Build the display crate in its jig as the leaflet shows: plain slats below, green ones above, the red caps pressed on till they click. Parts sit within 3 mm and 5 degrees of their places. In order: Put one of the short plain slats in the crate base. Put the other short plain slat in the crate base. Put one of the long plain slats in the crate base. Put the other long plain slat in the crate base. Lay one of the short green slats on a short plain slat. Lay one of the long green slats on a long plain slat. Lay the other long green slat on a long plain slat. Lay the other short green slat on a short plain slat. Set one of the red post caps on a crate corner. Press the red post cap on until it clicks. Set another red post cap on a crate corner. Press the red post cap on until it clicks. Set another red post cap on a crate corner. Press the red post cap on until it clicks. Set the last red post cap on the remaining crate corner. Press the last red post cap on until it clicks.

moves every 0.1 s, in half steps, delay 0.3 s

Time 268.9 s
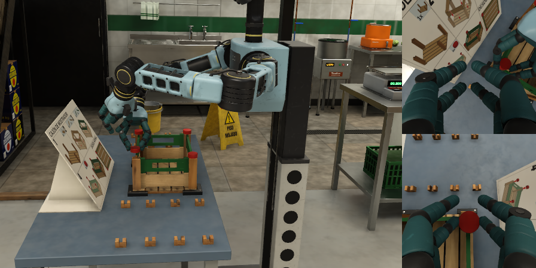C518 R448622600506579439401500490025t519479631i519520631m481522631r481478632e473580705 L433598580467584544579499561006t519511631i519489631m481489631r481511631e524559532

hold
R500504502498500500500m500482494r500518494
R500510504
R500516504498500498500
R500518504m500481494r500518493
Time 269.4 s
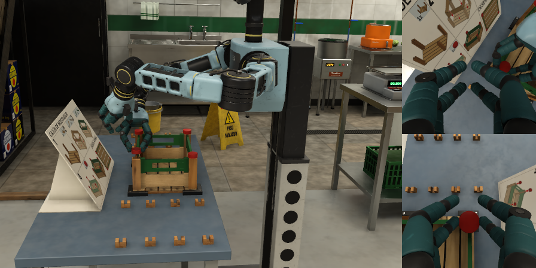C518 R448623599506579439401500490025t519479631i519520631m481522631r481478632e473580705 L433598580467584544579499561006t519511631i519489631m481489631r481511631e524559532

R502516504498500500500
R502514502r500519493
hold
Rm500480493
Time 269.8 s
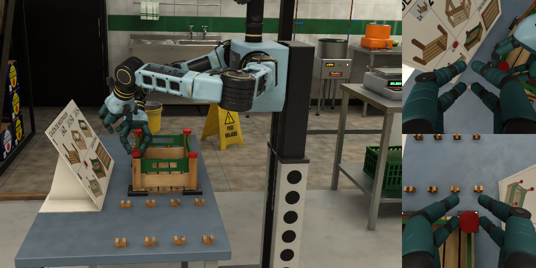C518 R448625600507578438401500490025t519479631i519520631m481522631r481478632e473582705 L433598580467584544579499561006t519511631i519489631m481489631r481511631e524559532

hold
Rr500520493
Rm500479493
hold
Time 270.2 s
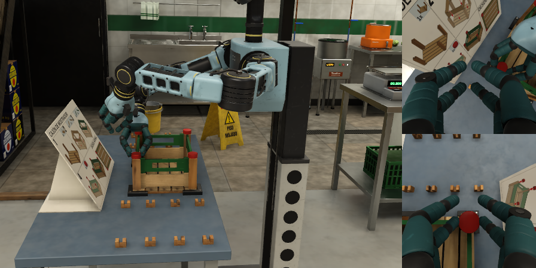C518 R448627600506578437401500490025t519479631i519520631m481522631r481478631e474582705 L433598580467584544579499561006t519511631i519489631m481489631r481511631e524559532

Rt500490500i500511500m500490495r500509495
Rm500492496r500508495
Rm500493496r500506496
Rm500495497r500505497
Rm500497498r500504498
Rm500498499r500503499
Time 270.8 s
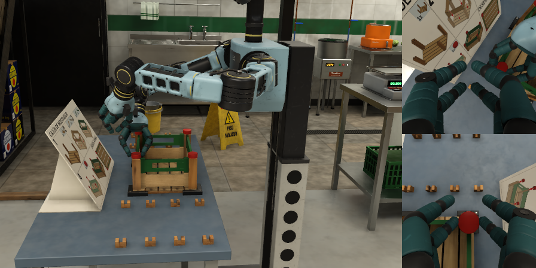C518 R448627599506578437401500490043t519470631i519529631m481522630r481477630e474582705 L433598580467584544579499561006t519511631i519489631m481489631r481511631e524559532

Rm500500499r500502499
Rm500501500r500500499
R502494504m500502500r500499500
R502488504m500503501r500498501
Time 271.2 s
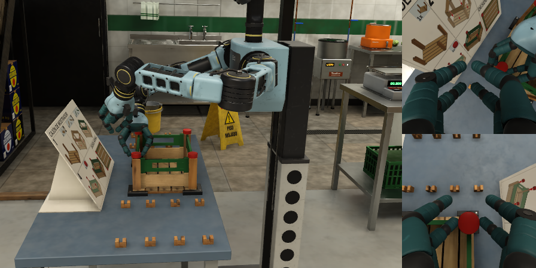C518 R448627599506578437401500490046t519469631i519531631m481523629r481476629e474582705 L433598580467584544579499561006t519511631i519489631m481489631r481511631e524559532

R502480504m500505501r500497502
R502474502m500506502r500495502
R502476502m500505501r500495501
hold
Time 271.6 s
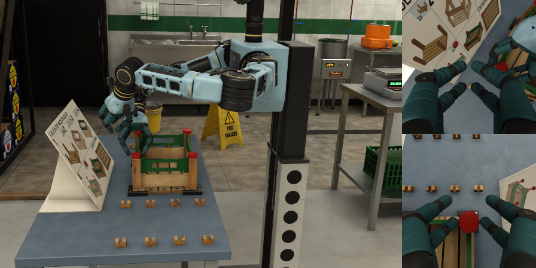C518 R448625600506578437401500490046t519469631i519531631m481526630r481474630e473582705 L433598580467584544579499561006t519511631i519489631m481489631r481511631e524559532

hold
hold
Rt500512500i500488500m500488500r500511500
hold
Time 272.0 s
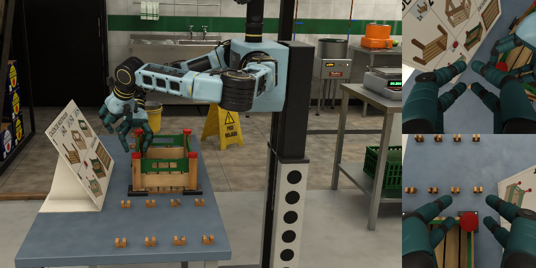C518 R448623600506578437401500490046t519469631i519531631m481531631r481470631e473581706 L433598580467584544579499561006t519511631i519489631m481489631r481511631e524559532

Rt500513499i500488500m500488500r500511500
Rt500512499i500488500m500488500r500511500
Rt500506500i500495500m500495500r500510500
Rt500504500i500495500m500495500r500504500
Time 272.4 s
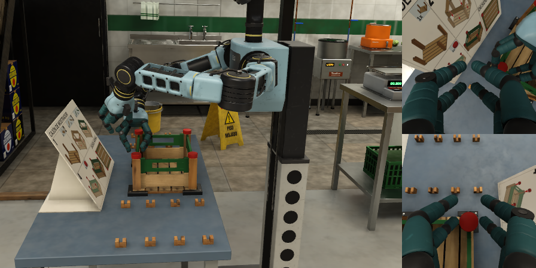C518 R448623600506578437401500490024t519480631i519521631m481520631r481479631e473581706 L433598580467584544579499561006t519511631i519489631m481489631r481511631e524559532

Rt500502500i500495500m500496500r500504500
Rt500506498i500490497m500490497r500508497
Rt500502500i500497500m500497500r500503500
Rt500507497i500489495m500489495r500511495
